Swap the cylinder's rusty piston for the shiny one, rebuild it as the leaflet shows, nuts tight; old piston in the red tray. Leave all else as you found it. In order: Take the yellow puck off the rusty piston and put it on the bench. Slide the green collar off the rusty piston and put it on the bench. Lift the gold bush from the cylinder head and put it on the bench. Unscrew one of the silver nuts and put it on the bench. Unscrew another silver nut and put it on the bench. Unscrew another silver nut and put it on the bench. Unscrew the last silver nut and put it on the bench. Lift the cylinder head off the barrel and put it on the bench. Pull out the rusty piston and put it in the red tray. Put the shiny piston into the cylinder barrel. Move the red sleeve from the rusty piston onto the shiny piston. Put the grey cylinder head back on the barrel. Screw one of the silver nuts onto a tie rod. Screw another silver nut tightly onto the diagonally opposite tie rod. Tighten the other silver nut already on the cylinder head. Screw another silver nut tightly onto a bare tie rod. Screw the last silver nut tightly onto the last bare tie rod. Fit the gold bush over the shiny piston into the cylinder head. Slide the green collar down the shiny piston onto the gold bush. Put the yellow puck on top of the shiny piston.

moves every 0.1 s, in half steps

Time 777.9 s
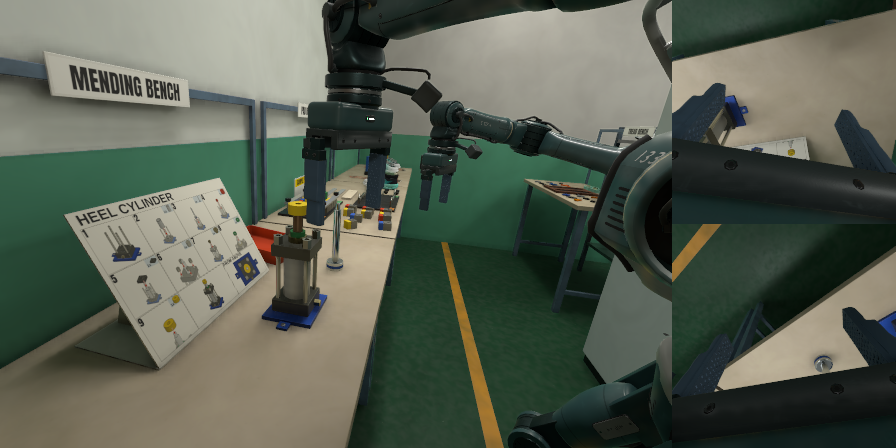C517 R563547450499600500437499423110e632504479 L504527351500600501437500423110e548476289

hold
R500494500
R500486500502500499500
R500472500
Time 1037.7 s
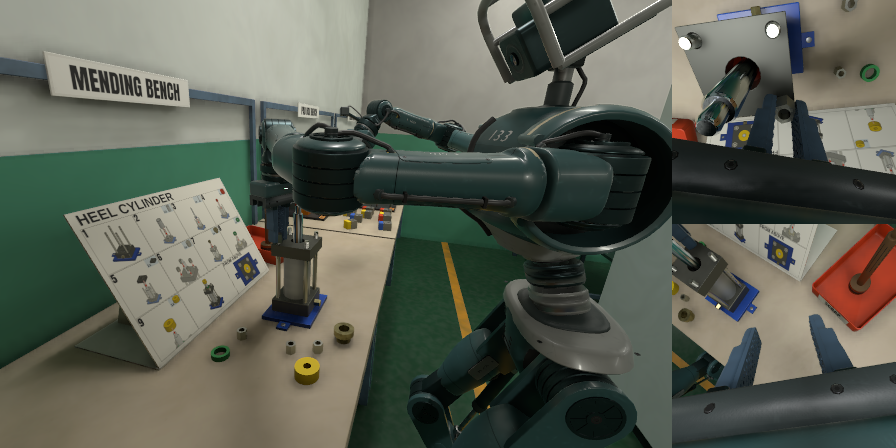C517 R500532484445577467448500586049e596507535 L470562415501600501438501421017e498515345

L500504500498526501510
L500502500
L500500500498494501500
L500498500501454502500
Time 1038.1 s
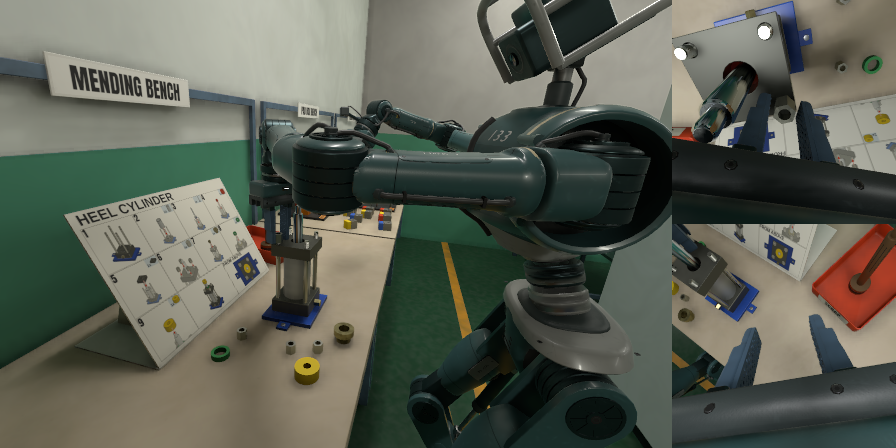C517 R500532484445577467448500586049e596507535 L470562415500600500439500421027e498515346

L498498501501412502500
L498500501500392500500
L500500500500388500500
L500500500501386502500
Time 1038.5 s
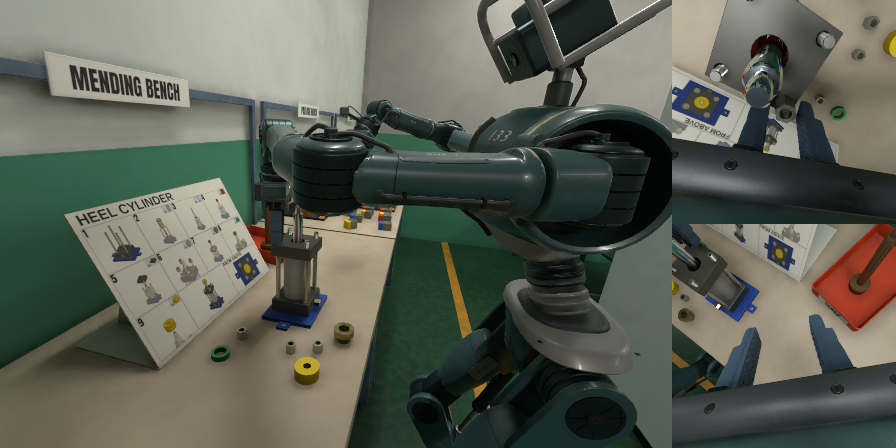C517 R500532484445577467448500586049e596507535 L470562415500600500514500401027e498515346

L500500500501386502500
L500500500500386500500
L500502500500388500500
L500502500500388500500
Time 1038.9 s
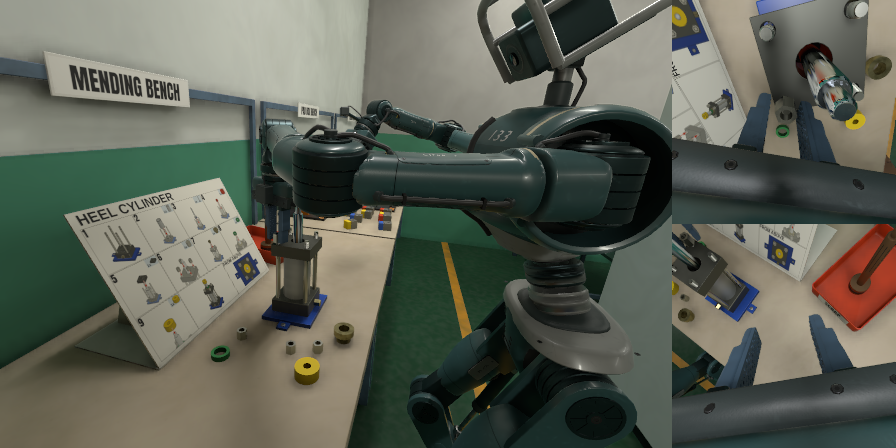C517 R500532484445577467448500586049e596507535 L470562415500600500583500444027e498515346

L502500499501388502500
L500500500501386502500
L500500500500388500500
L500500500500388500500
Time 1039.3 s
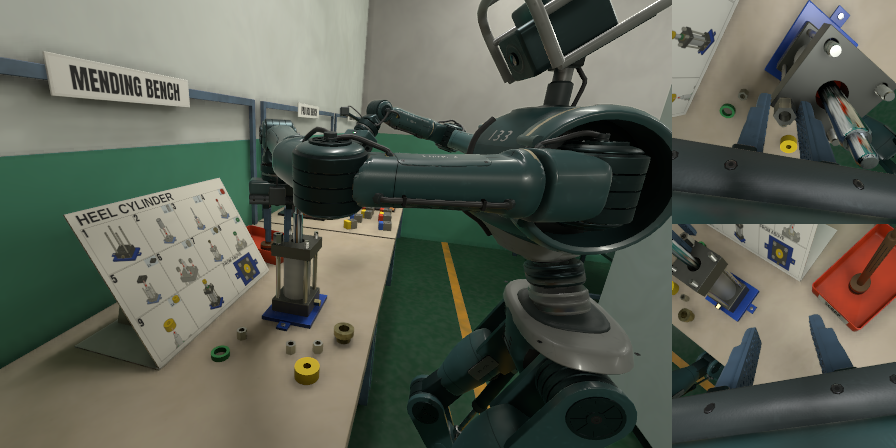C517 R500532484445577467448500586049e596507535 L470562415500600500597500524027e498516346

L500500500501386502500
L500500500501388502500
L500500500500388500500
L500500500500386500500
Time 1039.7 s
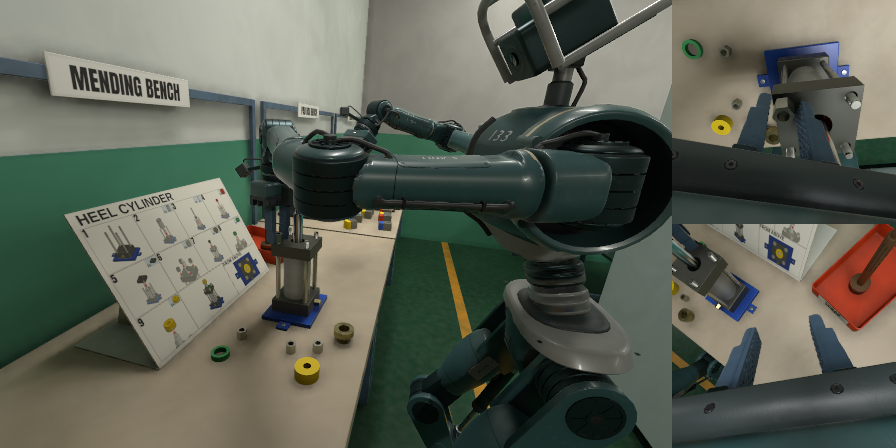C517 R500532484445577467448500586049e596507535 L470562415500600500547500588027e498517346

L500500500501388502500
L500500500501388502500
L500500500500394500500
L500500500500434500500
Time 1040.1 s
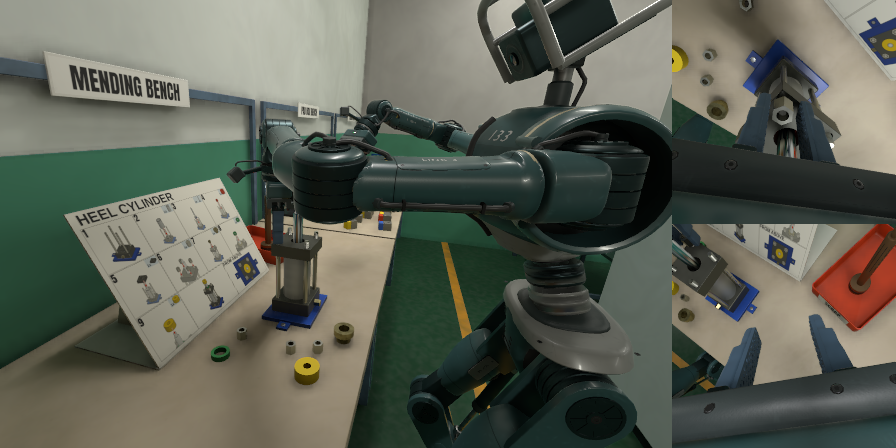C517 R500532484445577467448500586049e596507535 L470562415500600500472500596027e498517346

L500500500500476500500
hold
L500500500500500500473
hold
